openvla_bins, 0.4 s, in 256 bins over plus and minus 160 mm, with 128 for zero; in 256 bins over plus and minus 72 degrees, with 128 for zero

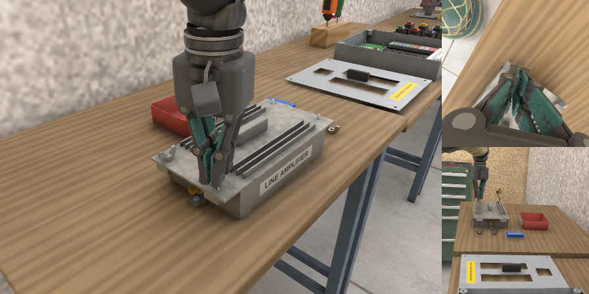R -6 24 450, 1 85 52, -93 -19 33, 3. Camera 352, -1 -85 -52

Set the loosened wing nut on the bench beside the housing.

127 120 122 128 132 130 0
